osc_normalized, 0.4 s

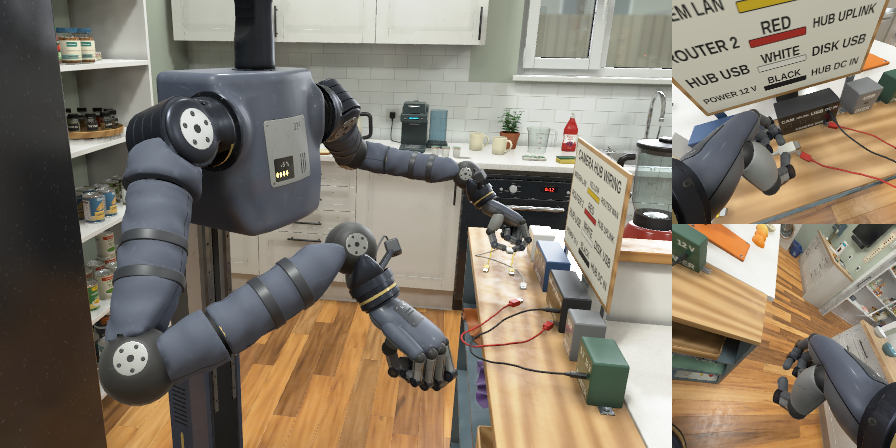R 450 -164 138, 0 0 -100, 100 0 0, 4, tips 18 33 106, 18 61 108, 6 43 74, -10 40 66, -22 39 59. L 407 519 117, 18 -41 -89, -92 -40 0, 4, tips 18 -34 106, 18 -60 108, 7 -45 62, -10 -43 55, -22 -42 51. Base. Camera 706 -844 607, -48 83 -30, 86 50 1

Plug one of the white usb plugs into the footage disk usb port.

[0.000, 0.000, 0.000, 0.000, 0.000, 0.000, 0.92, 0.000, 0.000, 0.000, 0.000, 0.000, 0.000, 0.000, 0.000, 0.000, 0.000, 0.000, 0.000, 0.000, 0.000, 0.000, 0.142, -0.304, 0.064, 0.008, 0.004, 0.442, 1.00, 0.003, -0.010, -0.006, 0.004, 0.006, -0.006, 0.000, 0.000, 0.000, 0.000, 0.000, 0.000, 0.000, 0.000, 0.000, 0.000, 0.000, 0.000]
